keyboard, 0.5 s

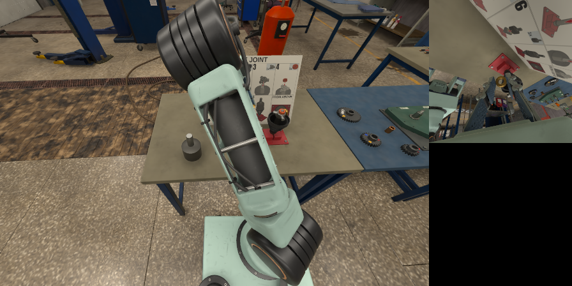R 149 412 518, 49 85 -19, 45 -6 89, 28. Base. Head 0 53. Camera 589, 0 79 61, 100 0 0

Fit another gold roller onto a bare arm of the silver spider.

> d57 f15 s1 k8 q1 l10 x28
